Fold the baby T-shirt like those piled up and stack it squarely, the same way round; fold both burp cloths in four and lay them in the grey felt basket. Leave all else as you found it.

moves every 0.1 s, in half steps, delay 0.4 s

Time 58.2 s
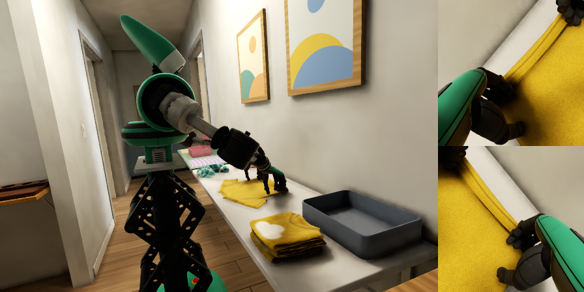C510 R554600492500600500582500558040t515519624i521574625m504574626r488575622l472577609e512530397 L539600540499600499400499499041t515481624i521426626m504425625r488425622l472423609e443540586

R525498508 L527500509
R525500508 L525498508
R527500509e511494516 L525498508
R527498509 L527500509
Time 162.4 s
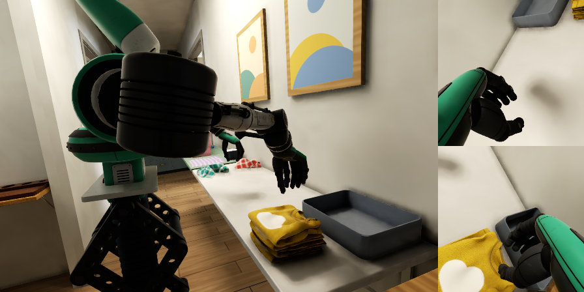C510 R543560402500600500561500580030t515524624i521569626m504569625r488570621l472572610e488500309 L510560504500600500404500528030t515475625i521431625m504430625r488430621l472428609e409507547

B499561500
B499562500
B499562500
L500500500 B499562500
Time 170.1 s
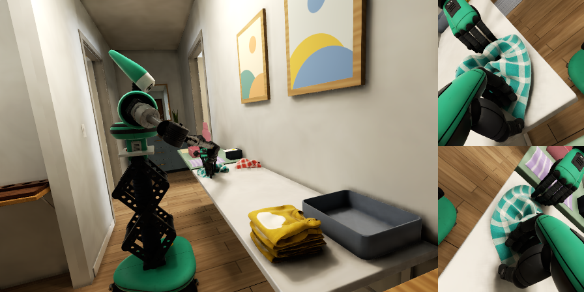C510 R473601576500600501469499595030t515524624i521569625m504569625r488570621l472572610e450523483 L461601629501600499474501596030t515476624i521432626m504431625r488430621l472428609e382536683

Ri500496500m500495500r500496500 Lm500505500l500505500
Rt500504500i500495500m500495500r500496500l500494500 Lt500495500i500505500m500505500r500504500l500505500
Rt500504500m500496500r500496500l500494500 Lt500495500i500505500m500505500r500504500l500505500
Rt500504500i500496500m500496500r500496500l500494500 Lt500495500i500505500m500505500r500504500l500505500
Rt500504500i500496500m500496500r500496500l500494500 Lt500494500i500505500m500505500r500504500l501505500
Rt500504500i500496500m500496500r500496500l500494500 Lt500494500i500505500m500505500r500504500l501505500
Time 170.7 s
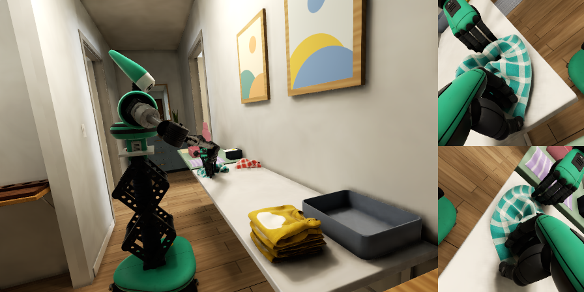C510 R473601576500600501469499595022t515528624i521566625m504565625r488566621l472567610e450523483 L462601629501600500474501596022t515473625i521436625m504436625r488434621l472433609e382536683

R501508498t500504500i500496500m500496500r500496500l500494500 Lt500493499i500505500m500505500r500504500l500505500
Rt500504500i500496500m500496500r500496500l501494499 L498506499t500492499i500506500m500505500r500504500l500505500
R501506496t500505500i500496500m500496500r500496500l501494499 Lt500492499i500506500m500505500r500504500l500505500
Rt500505500i500496500m500496500r500496500l500495500 Lt500494500i500506499m500505500r500504500l500505500
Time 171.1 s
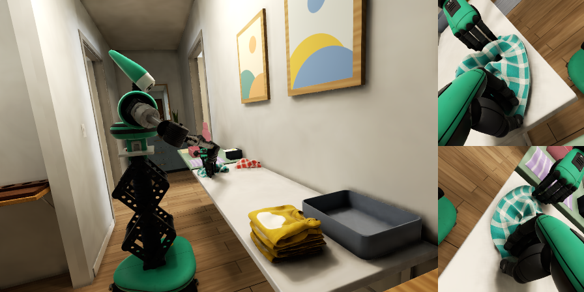C510 R473601576500600501469499595012t515533624i521561625m504560625r488561621l472559610e450523483 L462601630500600500474500596012t515469625i521442626m504442625r488439621l472439609e382536683

Rt500506499i500496500m500496500r500496500 Lt499495500i500505499m500505500r500504500l500505500
Rt500506499i500496500m500496500r500495500l500498500 L499506504t499494500i500504499m500504500r500504500l500505500
R499506502t500507499i500496500m500495500r500495500 Lt500493499r500504500
Ri500495500m500495500r500495500 Lt500493499r500504500
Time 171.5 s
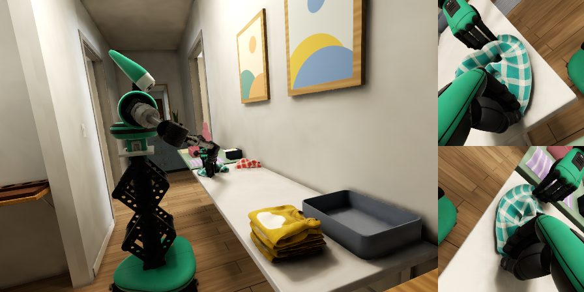C510 R474601575500600500469500595004t515537625i521556625m504555625r488556621l473551609e450523483 L461601629500600500474500596000t516462625i521449626m504449625r488444621l472445609e382536683

Rt500503499i500495499r500496500 Lt501484493i499510496m500504498r500505500
Rt500505498i500497499m500499499 Lt503470485i498517492m501508495
Rt502521493i499491496m501495497 Lt505460476i497523488m501511493
Rt504535485i498484493m501492496 Lt506462478m501510494
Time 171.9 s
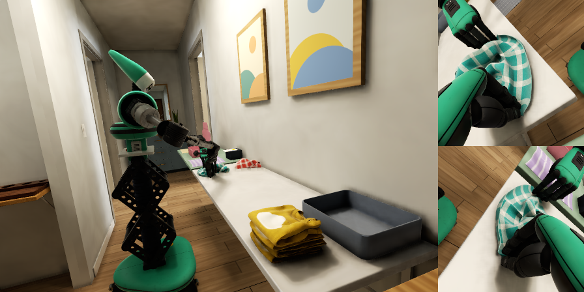C510 R473600575500600500469500595000t515538625i521552626m504550626r487550621l472549609e450523483 L461601630501600500474500596000t515459625i521449626m504453625r488449621l472451609e382536683

R501506498t505544477i498479489m501489494
L500506500
Rt504541477
hold
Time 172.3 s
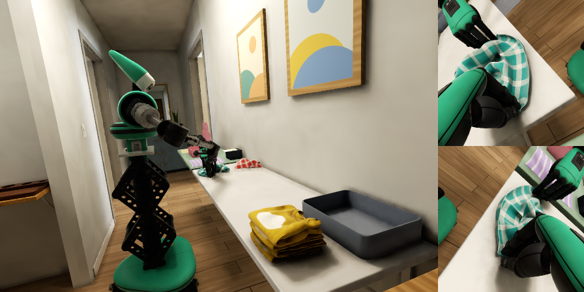C510 R474600576500600500469500595000t515538625i521551626m504549625r487547621l472549609e450523483 L461601630500600500474500596000t514454624i521450626m505454624r488453621l472451609e382536683

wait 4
L500508500
hold
hold
R501496498 L500496500
R503486499 L498486499
R504476499 L500474500
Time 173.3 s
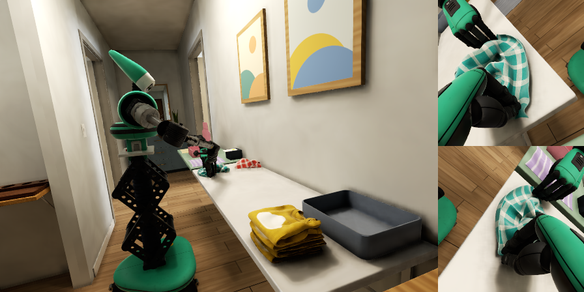C510 R474600576500600500469500595000t516541625i521552626m505549626r487547621l472549609e450523483 L461601630500600500474500596000t514454624i522450626m505454624r488453621l472451609e382536683

R503470499 L501470498
R503470499 L501468498
R504470499 L500468500t501502500i499502499m499496500r500496500l500498500
R504470499 L500470500i499501499l500496500
R504472499 L501472498t501496499i499505498m499498500
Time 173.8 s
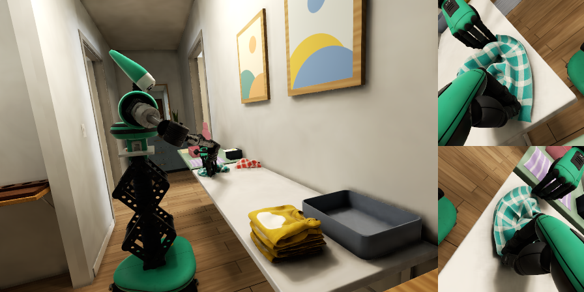C510 R474598575500600500469500595000t515541625i521552626m505549626r487547621l472549609e450522482 L461598630500600500474500596000t515453623i522449626m505454625r488453621l472451609e382535684

R502478501 L501476498t503475488i498516493m500504498
R500484500 L500484500t503478490i498515494m500504498
R500490500 L500492500t501492497i500508497m500500499
Lt501500500i503505499m500498501
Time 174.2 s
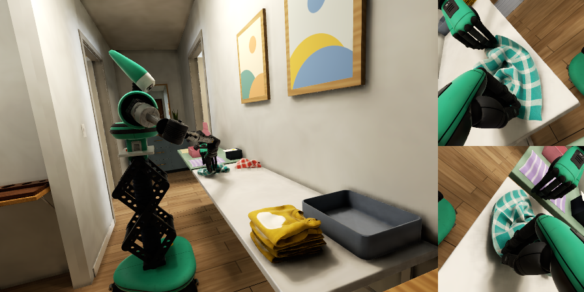C510 R475591575500600500469500595000t515541625i521552626m505549626r487547621l472549609e450520481 L461591629500600500474500596000t515456624i521447626m504452624r488450621l472449609e382533685

Lt501502500i503504499m500498501
Lt500502499
hold
Lt500499499i499503499
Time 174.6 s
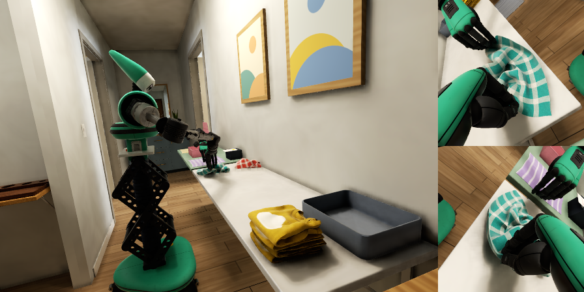C510 R475587575500600500469500595000t515541625i521552626m505549626r487547621l472549609e450518480 L461588629500600500474500596000t514453623i519446626m504452624r488449621l472447609e382532686

L498500499
L495500496500494500500t500504500i500497500m499494501r499495501l499495501
L490500493500486500500t499516501i501486501m499488501r499485501l499489501
L485502489500480500500t500523501i501481501m500477503r500481501l500481500
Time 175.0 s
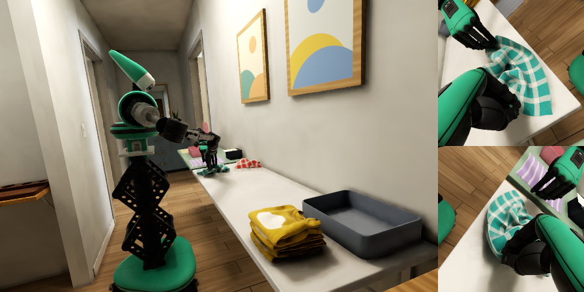C510 R475587575500600500469500595000t515541625i521552626m505549626r487547621l472549609e450518480 L462587629500600500474500596000t515456623i522447626m504451625r488449621l472447609e382532686

L482506484500476500500i499484500m501484500r501488499
L482510484500476500500i499491499m501489499r501491499l501491499
L485510487500480500500l501495499
L489512490500484500500t500501500
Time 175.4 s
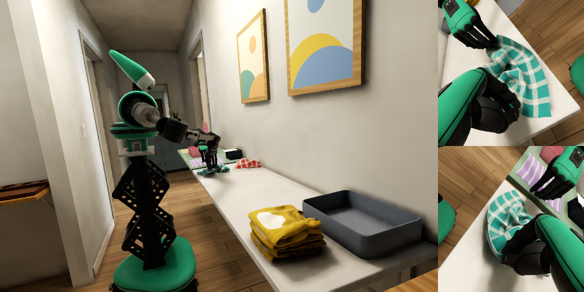C510 R475587575500600500469500595000t515541625i521552626m505549626r487547621l472549609e450518480 L460588628500600500469500595002t515461623i522444626m503445625r487443622l471442610e380532686

L490514491500488500500
L492516491500490500500
L494520492498492499500t500499500i499501499m500501500
L496522494
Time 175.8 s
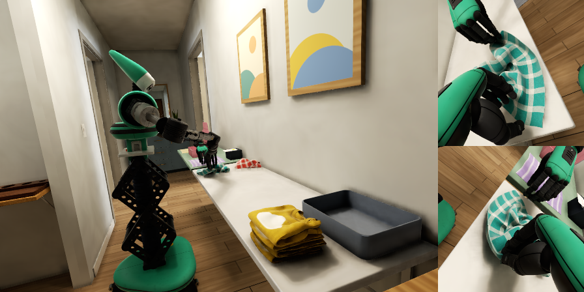C510 R475587575500600500469500595000t515541625i521552626m505549626r487547621l472549609e450518480 L457589625500600500453500588037t515479624i522427626m504428625r488428622l472427609e375532688

L498522499500498500500
L500524500
L500522500
L500516500
